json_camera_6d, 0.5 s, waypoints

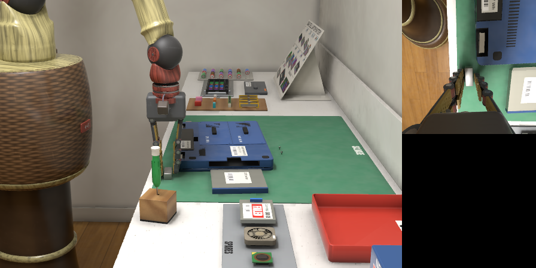R -81 76 1450, 1 96 28, 100 -1 1, 25. Base. Camera 511, -1 -96 -28
{"arm": {"position": [-0.081, 0.076, 1.450], "rotation": [-0.015, -0.284, 0.959, 1.000, -0.012, 0.012], "gripper": 0.025}, "base": [0.000, 0.000, 0.000]}

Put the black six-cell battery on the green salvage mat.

{"arm": {"position": [-0.082, 0.049, 1.444], "rotation": [-0.015, -0.284, 0.959, 1.000, -0.013, 0.012], "gripper": 0.025}, "base": [0.000, 0.000, 0.000]}
